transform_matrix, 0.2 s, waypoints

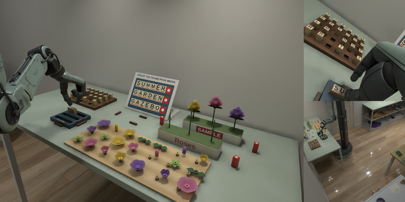R 204 400 74, 0 2 -100, 78 62 1, 9, tips 20 36 148, 21 76 150, 8 52 89, -13 48 79. Camera 351 -544 445, 22 90 -38, 97 -23 3
matrix: -0.625 0.781 -0.003 0.204 0.781 0.625 0.015 0.400 0.014 0.007 -1.000 0.074; gripper: 0.009; thumb: 0.020 0.036 0.148; index: 0.021 0.076 0.150; middle: 0.008 0.052 0.089; ring: -0.013 0.048 0.079

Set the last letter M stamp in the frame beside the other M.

matrix: -0.628 0.778 0.008 0.209 0.778 0.628 0.028 0.443 0.016 0.024 -1.000 0.086; thumb: 0.020 0.036 0.149; index: 0.021 0.075 0.150; middle: 0.008 0.052 0.090
